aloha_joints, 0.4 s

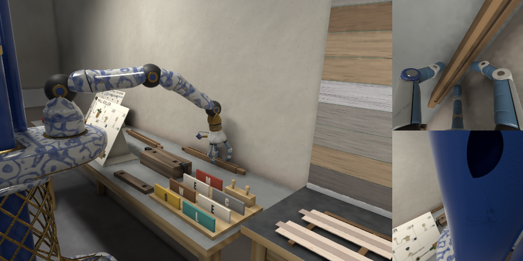R joints 24 76 2 48 -3 46 -19, 670 -263 -5, 15 -6 -99, 99 -6 16, 58, tips 0 -37 147, 32 18 147, -32 19 147. Torso joints 591. Base. Camera -325 -1105 497, 68 68 -27, 71 -70 2
[0.424, 1.328, 0.040, 0.846, -0.049, 0.802, -0.323, 0.41, 0.000, -0.037, 0.147, 0.032, 0.018, 0.147, -0.032, 0.019, 0.147, 0.591, 0.000, 0.000, 0.000]

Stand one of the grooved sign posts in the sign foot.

[0.424, 1.351, 0.039, 0.834, -0.049, 0.786, -0.323, 0.41, 0.000, -0.037, 0.147, 0.032, 0.018, 0.147, -0.032, 0.019, 0.147, 0.591, 0.000, 0.000, 0.000]
